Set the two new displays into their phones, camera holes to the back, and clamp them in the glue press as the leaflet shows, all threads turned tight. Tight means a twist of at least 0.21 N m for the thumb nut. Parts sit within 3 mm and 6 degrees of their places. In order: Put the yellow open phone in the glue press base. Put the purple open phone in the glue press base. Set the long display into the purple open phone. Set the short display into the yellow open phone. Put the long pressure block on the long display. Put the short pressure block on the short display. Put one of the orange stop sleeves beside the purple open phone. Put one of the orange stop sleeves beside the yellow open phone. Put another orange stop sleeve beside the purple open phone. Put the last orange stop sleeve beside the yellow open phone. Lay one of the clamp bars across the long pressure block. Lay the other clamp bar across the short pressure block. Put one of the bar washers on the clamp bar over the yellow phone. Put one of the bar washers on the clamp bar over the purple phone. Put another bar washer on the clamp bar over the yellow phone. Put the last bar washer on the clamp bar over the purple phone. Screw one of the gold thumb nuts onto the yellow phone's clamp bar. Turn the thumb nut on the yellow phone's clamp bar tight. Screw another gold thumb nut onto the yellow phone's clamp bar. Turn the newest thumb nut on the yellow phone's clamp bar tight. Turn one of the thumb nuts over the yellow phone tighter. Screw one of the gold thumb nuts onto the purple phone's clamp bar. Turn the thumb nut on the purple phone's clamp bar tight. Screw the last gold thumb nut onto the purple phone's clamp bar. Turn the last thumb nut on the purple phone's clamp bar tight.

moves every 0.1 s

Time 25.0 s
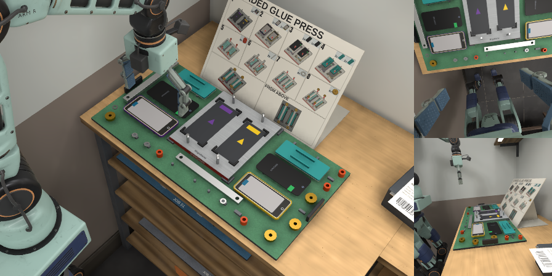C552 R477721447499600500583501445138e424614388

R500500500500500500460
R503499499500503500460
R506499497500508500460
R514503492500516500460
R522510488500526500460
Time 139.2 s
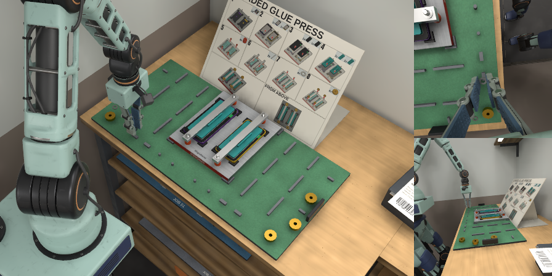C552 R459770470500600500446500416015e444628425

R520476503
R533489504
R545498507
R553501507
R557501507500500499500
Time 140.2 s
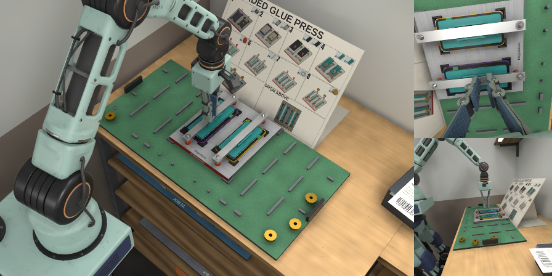C552 R512765477499600499446499416014e469636427

R557500508
R558500507
R554501507
R548502506
R537502505501500499500
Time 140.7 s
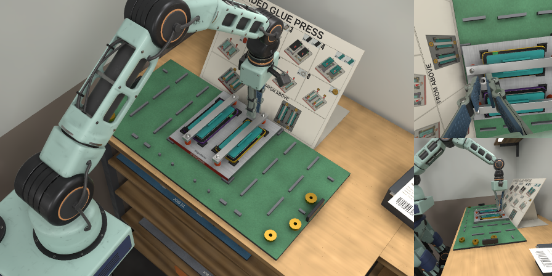C552 R541766481499600499447499415014e485650431

R525501503
R513500502
hold
R500500500
hold
hold
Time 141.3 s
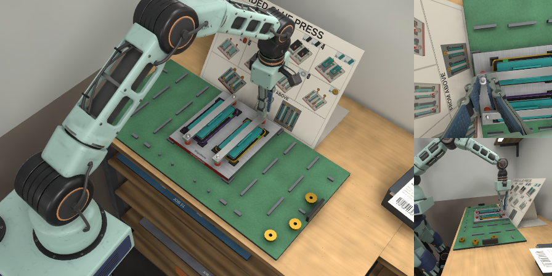C552 R546766482500600500447500415014e488654431

R500501500
R500503501
R500505501
R500506501
R500505500
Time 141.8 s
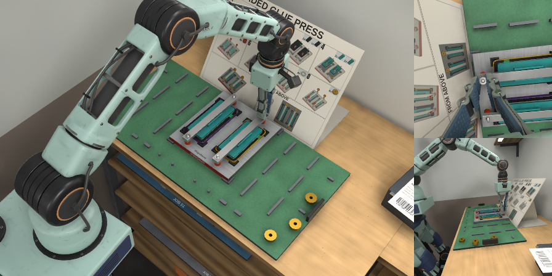C552 R546768482500600500447500415014e489655432

R500504500
R500503500
R500502500
hold
hold
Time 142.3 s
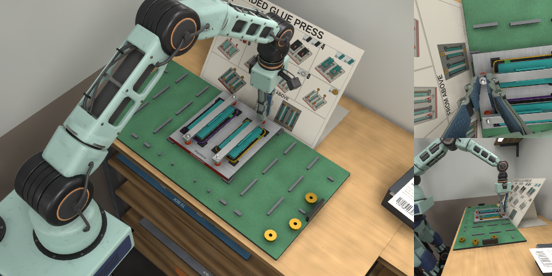C552 R546769482500600500447500415014e489655432

R500500500500500500510
R500500500500500500508
hold
hold
R500499500
R500492500
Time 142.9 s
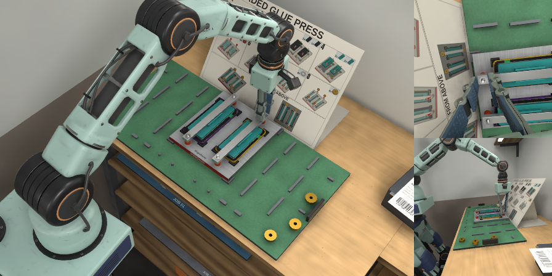C552 R546769482500600500447500415023e489655432

R499485500
R494486501501500501500
R486493502501500503500
R473497504502500504500
R459499506503501505500
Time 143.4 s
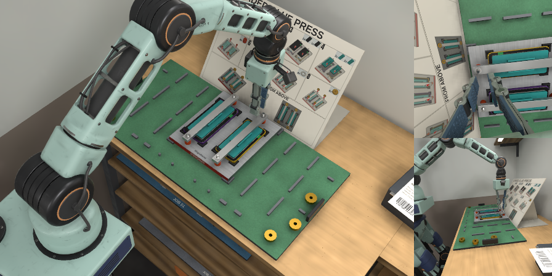C552 R540764483497600502447500415023e486650430

R448499507504501507500
R443500508505501509500
R441500509506501509500
R439500509505501509500
R439500508505501509500
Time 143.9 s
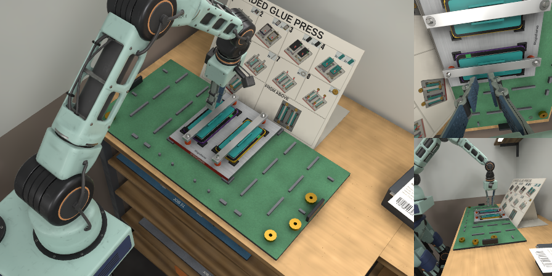C552 R509764487483598512445500417023e478640426

R440500508505501509500e494488490
R441499508506501509500
R441499508506500509500
R439500509506500509500
R440500509505501509500
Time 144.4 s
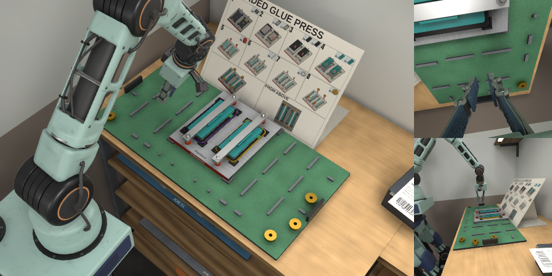C552 R476764492468592522444500417023e474635422

R440501509506501509500
R442504509506501509500
R447511507505501508500
R455517506505501507500
R467517505504500506500
